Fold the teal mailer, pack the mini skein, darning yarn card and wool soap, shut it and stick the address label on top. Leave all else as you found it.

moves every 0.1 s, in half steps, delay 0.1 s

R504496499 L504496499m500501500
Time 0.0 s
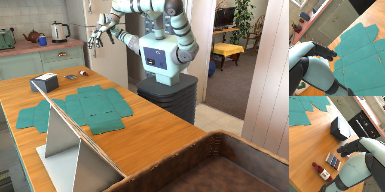C524 R413577639500600500429500429080t513490603i518589604m503590605e449568718 L447553540500600500571500571080t513510603i518411604m503411605e534508529

R504488499t500505501i500495501m500495500 L504488499t500495501i500505501m500505500
R502474500 L504474501
R502474502t500504501i500495501m500495500 L504474501i500505501m500505500
R504486501t500506500i500495500m500495500 Lt500494500i500505500m500505500
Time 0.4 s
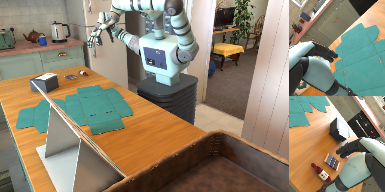C524 R413574639500600500429500429078t513494604i518584605m503586605e449566717 L447550540500600500571500571078t513506604i518416605m503415605e535507529

R504494499t500506500i500495500m500495500 L502496500t500494500i500505500m500505500
Ri500496500m500495500 Li500504500m500505500
Rt500505500i500496500m500495500 Lt500495500i500504500m500505500
Rt500505500i500496500m500495500 Lt500494500i500504500m500505500
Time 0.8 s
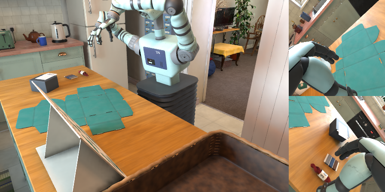C524 R413573639500600500429500429067t513500604i518579605m503580605e448566717 L447550540500600500571500571067t513500604i518421605m504420605e534507530

Rt500505500i500496500m500495500 Lt500494500i500504500m500505500
R506494501t500505500i500496500m500495500 L508494500t500494500i500504500m500505500
Rt500505500i500496500m500495500 Lt500495500i500504500m500505500
Rt500505500i500496500m500495500 Lt500495500i500504500m500505500
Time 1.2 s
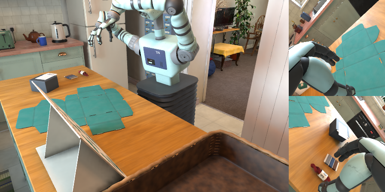C524 R413573639500600500429500429056t513505604i518574605m504574605e448566717 L448549540500600500571500571055t513494604i518426605m504426605e535507530

Rt500505500i500496500m500495500 Lt500495500i500504500m500505500
Rt500504500i500495500m500495500 Lt500496500i500505500m500505500
Rt500504500m500495500 Lt500496500i500505500m500505500
Rt500504500i500495500m500495500 Lt500496500i500505500m500505500
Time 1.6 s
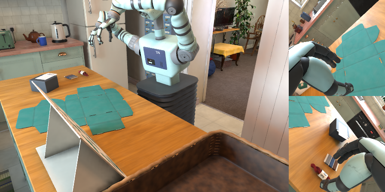C524 R413573639500600500429500429046t513510604i518569605m504568605e448566717 L448549540500600500571500571044t513489604i518431605m504432605e535507530

Rt500504500i500495500m500495500 Lt500496500i500505500m500505500 B492504501
Rt500504500i500495500m500495500 Lt500496500i500505500m500505500 B479511502
Rt500504500i500495500m500495500 Lt500496500i500505500m500505500 B467517503
Rt500504500i500495500m500495500 Lt500496500i500506500m500505500 B461520503
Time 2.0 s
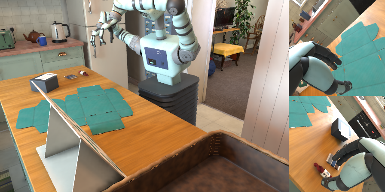C524 R418574640501600500430501429036t513515604i518564605m504562605e453566718 L452550541501600500570499571034t513484604i518437605m504438605e540507531

Rt500504500i500495500m500495500 Lt500496500i500505500m500505500 B463519503
Rt500504500i500494500m500495500 Lt500496500i500506500m500505500 B472514502
Rt500504500i500494500m500495500 Lt500496500i500506500m500505500 B487507501
R480506494t500504500i500494500m500495500 Lt500496500i500506500m500505500
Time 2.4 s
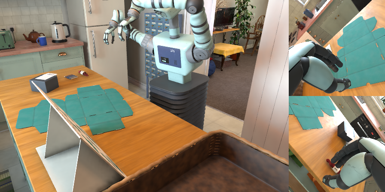C524 R437572645499600500430499428025t513519605i518557606m504557605e468566723 L473548547499600500570501572024t513480604i517443606m504444605e557507537

Rt500504500i500494500m500495500 Lt500496500i500506500m500505500
Rt500505500i500494500m500495500 Lt500496500i500506500m500505500
Rt500505500i500494500m500495500 Lt500496500i500505500m500505500
Rt500505500m500496500 Lt500495500m500504500
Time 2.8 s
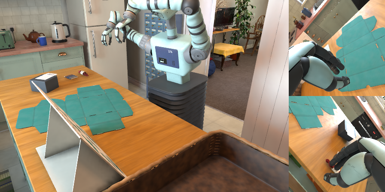C524 R433573644501600500430501428014t513524605i518550606m504551605e468566722 L468550545501600500570499572013t513476605i517450606m504450605e557507537

R511494502t500505500 Lt500495500
Rt500505500 Lt499495500
Rt500503499i500498499m500499499 Lt500497499i500503499m500502499
Rt501510496i500493497m500496498 Lt501490496i500507497m500504498
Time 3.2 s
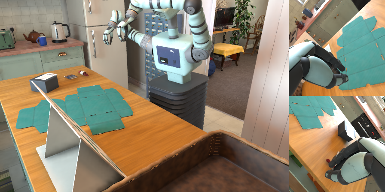C524 R435573644500600500430500428005t513529605i517547606m504548605e469566723 L470549546500600500570500572005t513470605i517453606m504453605e557507537

Rt500502500i500501500m500499500 Lt500499500i501500500m499500500
Rt499500501i500502501 L507496505502500502500i500498501m500499501
Rm500502501 L502504512511502502500m500498501
L494514522521504502500e490512488
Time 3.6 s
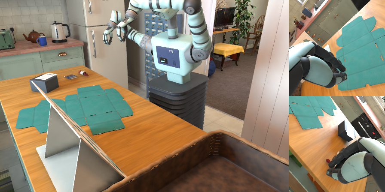C524 R435573644500600500430500428002t513532604i518547605m504546605e469566723 L470550547500600502570499571002t513468604i518454605m503454605e557507536

L486520533533504504500e489516484
L482522546546504506500e487522474
L480518557559504509500e485530464
L480508567571502511500e484538458
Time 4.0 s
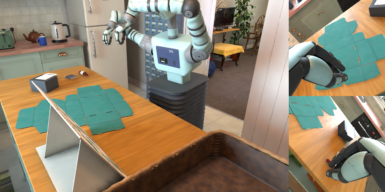C524 R434573644500600500430500428003t513531605i518547606m504547605e468566723 L466554556497595530573481566003t513469604i518453606m504453605e555511533

L477494572583496511500e483546454
L473474570596490510500e484552450
L470450557608484510500e488558445
L468428533618476508500e491566443
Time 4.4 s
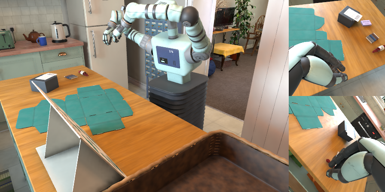C524 R434573644500600500430500428003t513531605i518547606m504547605e468566723 L459551573488557581573449547003t513469604i518453606m504453605e552519523

L460410495627466502500e493578440
L456400449636458497500e497584442
L454406397641452490500e504588444
L454430346645448483500e510594445
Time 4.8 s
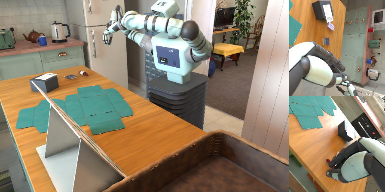C524 R435573644500600500430500428003t513531605i518547606m504547605e469565723 L449529569461469587566425502003t513469604i518453606m504453605e551534511

L458468302648444476500e513594453
L471518275647442468500
L490572268643442461500
L512620276643446459500e535592469
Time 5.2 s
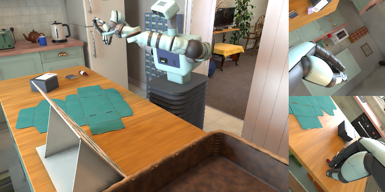C524 R434573644500600500430500428003t513531605i518547606m504547605e469566723 L439525522429430497562440449003t513469604i518453606m504453605e555553501

L531654299640450457500e534590475
L549672332638456457500e533578481
L564676368638460464500e538564487
L573662401631462471500e535552491
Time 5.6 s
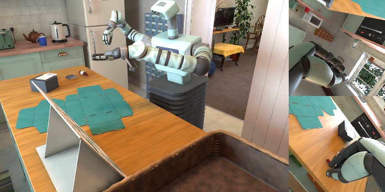C524 R434573644500600500430500428003t513531605i518547606m504547605e469566723 L447562478431500428572486431003t513469604i518453606m504453605e563571495

L575644433623464474500e534544496
L574624460612468479500e534536498
L569604479601472483500e530532498
L564582492589474485500e526528499
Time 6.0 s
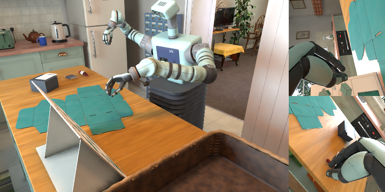C524 R435573644500600500430500428003t513531605i518547606m504547605e469566723 L464596466455572448588525459003t513469604i518453606m504453605e572581494

L555562500577478487500e522522500
L545546504564482492500e516518501
L536532505550486495500e513516502
L527518505536490495500e508510500
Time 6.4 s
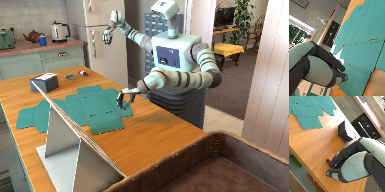C524 R435573644500600500430500428003t513531605i518547606m504547605e469566723 L475610467466593488594533491003t513469604i518453606m504453605e578587494

L517510505522494496500e502508502
L509502502510498498500e498504500
hold
hold
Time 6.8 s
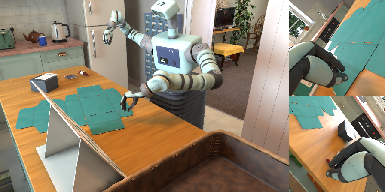C524 R435573644500600500430500428003t513531605i518547606m504547605e469566723 L478613468469595501595531499003t513469604i518453606m504453605e580588494

hold
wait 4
L500496502
hold
hold
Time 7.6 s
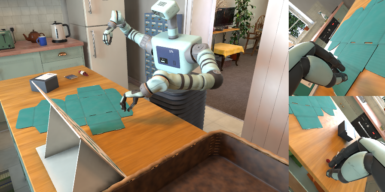C524 R435573644500600500430500428003t513531605i518547606m504547605e469566723 L478612468469595501595531499003t513469604i518453606m504453605e580588494

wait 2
R498498500498500498500
R490500500493498497500
R482502499489498496500e489524498
R473506499485498495500e485536495
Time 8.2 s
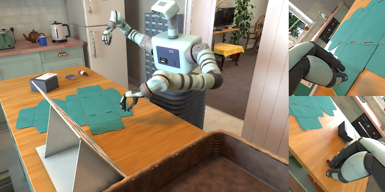C524 R433573644502600498431500428003t513531605i518547606m504547605e469567723 L478612468469595501595531499003t513469604i518453606m504453605e580588494

R465510498480496494500e484540493 L502498502
R456514494478496492500e480546490
R451520487476494490500e475554486
R445530480472492491500e469564477 Le496502501
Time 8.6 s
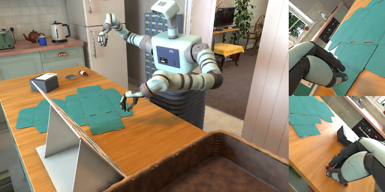C524 R426576643508598484432493427003t513531605i518547606m504547605e465576721 L478612468469595501595531499003t513469604i518453606m504453605e580588494

R439536469472490491500e463566468
R436544455472488493500e455568456
R437550437472486493500e451566446
R440556418475484495500e447562435
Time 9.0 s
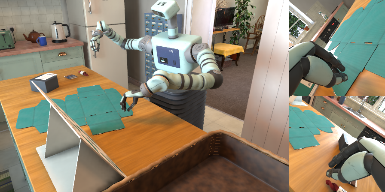C524 R412584635517592465437483424003t513531605i518547606m504547605e457590714 L478612468469595501595531499003t513469604i518453606m504453605e580588494

R446558400477482498500e445556425
R456558384480480500500e443548413
R467556368484480503500e441538403
R479550357489478508500e444524397
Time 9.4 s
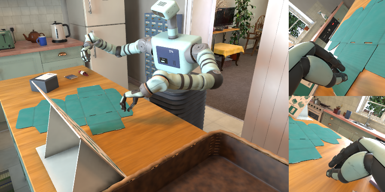C524 R400597613527584453448472419003t513531605i518547606m504547605e445601698 L478613468469595501595531499003t513469604i518453606m504453605e580588494

R490544353494478513500e447510394
R501534355497478519500e454496395
R508528362502478522500e460486396
R514520371503480526500e467476400
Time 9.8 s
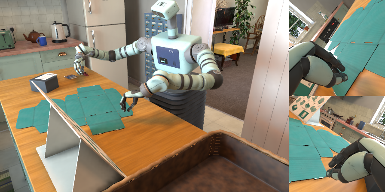C524 R397608581529584455466465413003t513531605i518547606m504547605e434604676 L478613468469595501595531499003t513469604i518453606m504453605e580588494

R515514385505482528500e473470410
R514506402506484529500e478466419
R511502419506486529500e484464428
R508496435505490528500e490464439
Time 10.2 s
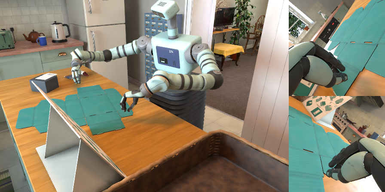C524 R399613555518591462486464408003t513531605i518547606m504547605e427597656 L478613468469595501595531499003t513469604i518453606m504453605e580588494

R505494450504492524500e494470448
R503492463504492520500e496476458
R501494475503496516500e498484470
R500494488501498508500e501492482
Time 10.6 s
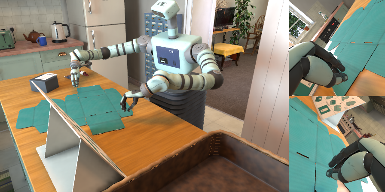C524 R399613543504594467500467406003t513531605i518547606m504547605e426590645 L478613468469595501595531499003t513469604i518453606m504453605e580588494

R502494498
hold
hold
hold
hold
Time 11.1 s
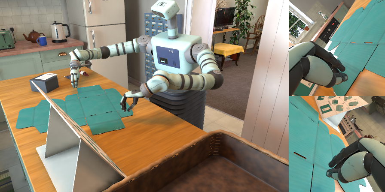C524 R399612541501595468502467405003t513531605i518547606m504547605e426588644 L478613468469595501595531499003t513469604i518453606m504453605e580588494

hold
hold
R501496504
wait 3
R483502519500502502500 L483502519
R468510533 L466510533
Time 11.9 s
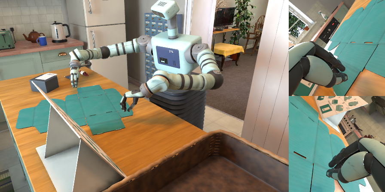C524 R399612542501595468502467405003t513531605i518547606m504547605e426588644 L478613468469595501595531499003t513469604i518453606m504453605e580588494

R475528527498502500500 L472526526
R490540512 L488540512
R500526502 L501528504
R504506501
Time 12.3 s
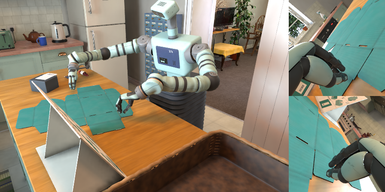C524 R394619546500594467501467406003t513531605i518547606m504547605e426592647 L472619473469595501595531499003t513469604i518453606m504453605e577591495

L504496501
hold
hold
hold
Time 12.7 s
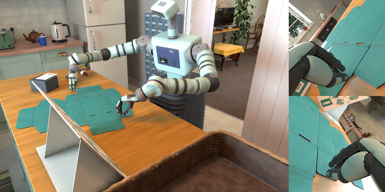C524 R394620547500594467501467406003t513531605i518547606m504547605e426593647 L473620473468595501595532499003t513469604i518453606m504453605e577592495

R502510500 L502510502
R502520500 L502522502
R502522502 L502522502
R502518502 L500516502
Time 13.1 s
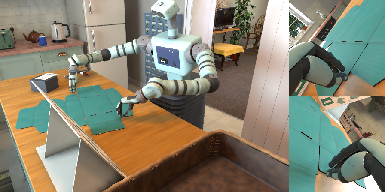C524 R394622546500594467501467406003t513531605i518547606m504547605e427594647 L472623473469595501595531499003t513469604i518453606m504453605e577594495

R502508502 L500508502
hold
hold
hold
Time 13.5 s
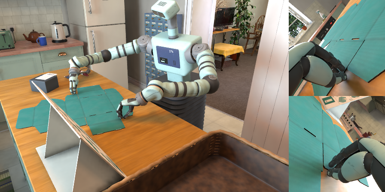C524 R394625547500594467501467406001t512533604i518547606m504547605e427595646 L473625473468595501595532499002t512468604i518453606m504453605e577595496

R509500496t501498501 L493500505
R511498494 L488498512
R484496493498506500500t502497501 L500498533500508498500
R455498488496512501500 L517498556499516494500
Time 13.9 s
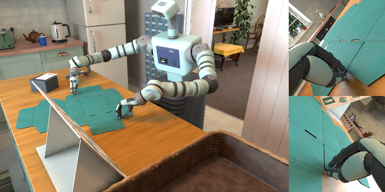C524 R395625546500594467501467406002t512533604i518547606m504547605e427595646 L471625474469595501595531499002t512468604i518453606m504453605e576595496

R454498470492516501500t500497500 L526498570499518494500t501502501
R471498453492518501500t499497500 L531498576499518496500
R499498439494516501500 L531498576502518498500
R526500432494510501500 L531500576502518500500
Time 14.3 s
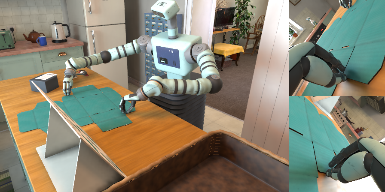C524 R386624539496593463490463408004t513531605i518547606m504547605e428596638 L476625488472596503595528486003t511469605i518453606m504453605e582594495

R544500433496506501500e510496455 L529502578502518500500t505498500e522498500
R557502436t511503501e509494462 L525504579502518500500t508494500
R566502439t517506501 L521506579504518499500t512488499
R572502439500498498500t524511502 L522508581504518501500t515481498
